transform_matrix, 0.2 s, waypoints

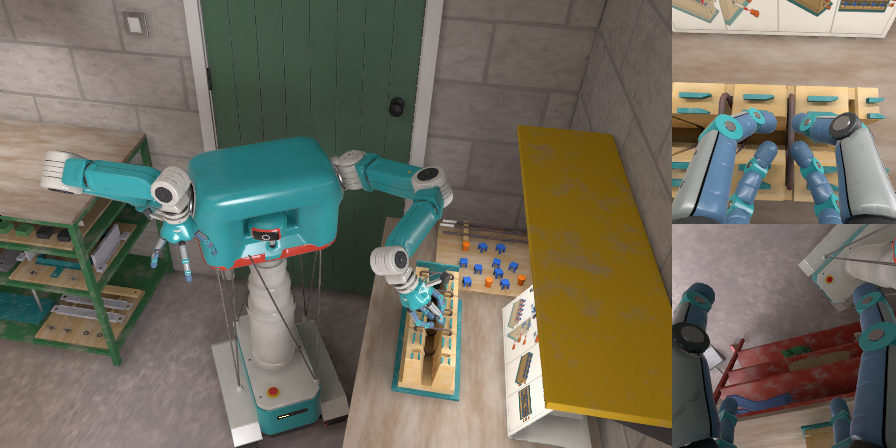R 322 -269 289, 0 0 -100, 0 100 0, 126, tips 0 -73 123, 72 0 123, 0 72 123, -72 0 123. L 599 291 167, 27 52 -81, 89 18 42, 22, tips 0 18 123, 17 0 123, 0 -17 123, -17 0 123. Base. Camera 1494 -293 1287, -74 26 -62, 33 95 1
right matrix: -1.000 0.000 -0.002 0.322 0.000 1.000 0.001 -0.269 0.002 0.001 -1.000 0.289; gripper: 0.126; thumb: 0.000 -0.073 0.123; index: 0.072 0.000 0.123; middle: 0.000 0.072 0.123; ring: -0.072 0.000 0.123
left matrix: -0.361 0.892 0.273 0.599 0.835 0.178 0.521 0.291 0.416 0.416 -0.809 0.167; gripper: 0.022; thumb: 0.000 0.018 0.123; index: 0.017 0.000 0.123; middle: 0.000 -0.017 0.123; ring: -0.017 0.000 0.123
base: 0.000 0.000 0.000

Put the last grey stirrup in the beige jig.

right matrix: -1.000 0.000 -0.001 0.322 0.000 1.000 0.000 -0.269 0.001 0.000 -1.000 0.289
left matrix: -0.359 0.894 0.269 0.588 0.831 0.175 0.527 0.324 0.424 0.413 -0.806 0.179; middle: 0.000 -0.018 0.123; ring: -0.016 0.000 0.123
